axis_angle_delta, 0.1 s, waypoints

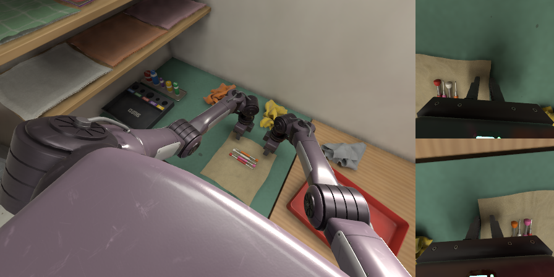R 566 8 14, -8 0 -100, -100 0 8, 22. L 567 160 14, -8 0 -100, 100 0 -8, 23. Base. Head 35 59. Camera 112 39 738, 41 29 -86, 57 -82 0

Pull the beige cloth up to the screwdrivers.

right position: -0.1 0.0 -0.1; rotation: 0.06 -0.79 -0.62 0.5; gripper: 2.1
left position: 0.0 0.0 0.0; rotation: 0.48 -0.79 0.39 0.6; gripper: 2.1
base: 0.0 -0.1 0.0
